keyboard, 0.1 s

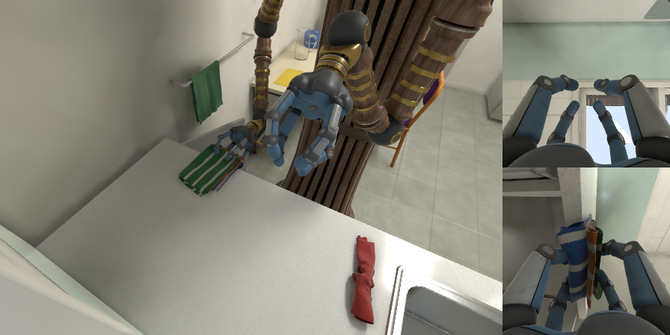R -112 783 752, -57 14 -81, -64 -70 33, 51, tips 0 -30 179, 41 0 180, 0 41 180, -29 0 179. L 74 342 326, -43 50 -75, 79 61 -4, 48, tips 0 34 179, 34 0 179, 0 -34 179, -33 0 179. Camera 1701, 0 75 67, 100 0 0

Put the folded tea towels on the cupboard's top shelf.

R> r3 s1 i2 l1 x6 L> x1
